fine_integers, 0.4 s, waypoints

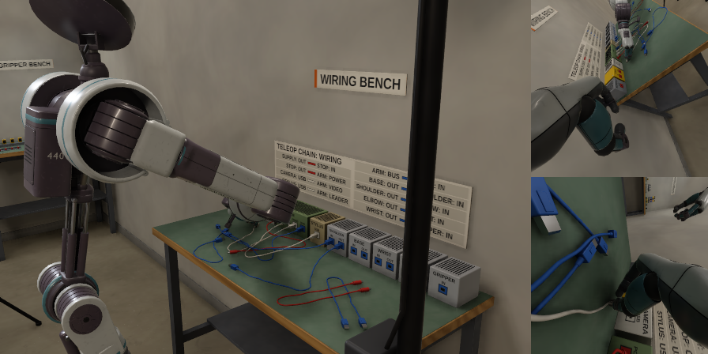R 710 271 25, 75 0 -66, 0 100 1, 0, tips 21 45 154, 24 71 155, 8 54 93. L 654 752 206, 37 10 -92, -27 96 0, 15, tips 25 -34 133, 26 -83 135, 8 -54 93. Base. Camera -370 -1276 739, 58 77 -27, 80 -60 -2
70999,27104,2490,81,22924,88,0,2127,4469,15360,2419,7128,15482,846,5440,9254,65397,75158,20648,-3784,27242,685,1460,2456,-3350,13331,2570,-8275,13534,832,-5426,9259,0,0,0

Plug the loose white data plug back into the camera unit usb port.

70999,27104,4490,66,23026,81,860,2652,3636,15284,2310,8107,15479,847,5442,9267,65479,75260,20665,-3711,27208,707,1469,2468,-3328,13375,2645,-8321,13524,882,-5429,9212,-45,-76,-6
